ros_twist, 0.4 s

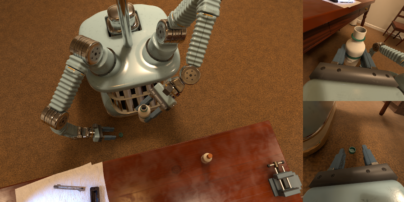R 340 -210 60, 14 89 -44, 93 4 38, 53. L 462 -26 717, 36 -87 -34, -92 -38 -1, 46. Camera 748 -67 1663, -33 8 -94, 24 97 0

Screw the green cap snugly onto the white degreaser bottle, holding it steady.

right_twist: {linear: {x: 0.003, y: 0.007, z: -0.040}, angular: {x: 0.32, y: 0.75, z: -0.44}}
right_gripper: {position: 0.053}
left_twist: {linear: {x: 0.000, y: 0.000, z: 0.000}, angular: {x: 0.00, y: 0.00, z: 0.00}}
left_gripper: {position: 0.040}
